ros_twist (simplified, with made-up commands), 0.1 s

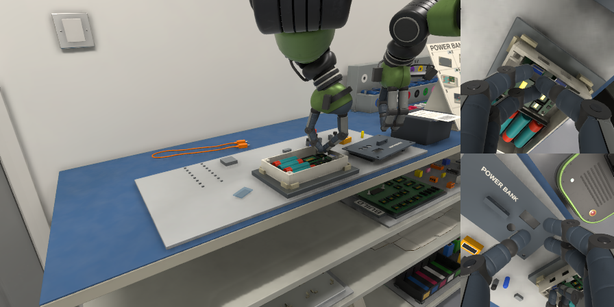R 317 -263 104, 0 0 -100, -83 56 0, 13, tips 0 -16 145, 12 15 147, -12 14 146. L 376 -115 63, 11 4 -99, -87 -47 -12, 0, tips 0 7 145, 12 -13 147, -12 -2 144. Base. Camera -102 370 308, 84 -41 -36, -46 -89 -7

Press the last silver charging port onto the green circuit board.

right_twist: {linear: {x: 0.000, y: 0.000, z: 0.000}, angular: {x: 0.00, y: 0.00, z: 0.00}}
right_gripper: {position: 0.013}
right_thumb: {thumb_x: 0.000, thumb_y: 0.000, thumb_z: 0.000}
right_index: {index_x: 0.000, index_y: 0.000, index_z: 0.000}
right_middle: {middle_x: 0.000, middle_y: 0.000, middle_z: 0.000}
left_twist: {linear: {x: 0.001, y: 0.001, z: -0.017}, angular: {x: 0.00, y: 0.00, z: 0.00}}
left_gripper: {position: 0.000}
left_thumb: {thumb_x: 0.000, thumb_y: 0.000, thumb_z: 0.000}
left_index: {index_x: 0.000, index_y: 0.011, index_z: -0.001}
left_middle: {middle_x: 0.000, middle_y: 0.009, middle_z: -0.003}
cmd_vel: {linear: {x: 0.000, y: 0.000}, angular: {z: 0.00}}
